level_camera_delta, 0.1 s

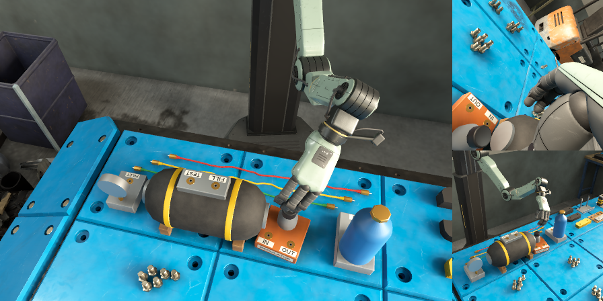R 153 758 446, -31 94 14, -41 0 -91, 75, tips 20 9 149, 27 103 150, 5 103 150, -16 104 145. Base. Camera 1790, -2 80 60, 100 3 0

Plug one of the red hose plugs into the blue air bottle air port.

R500521500500500500501t500500500i500500500m500500500r500500500 B500500500
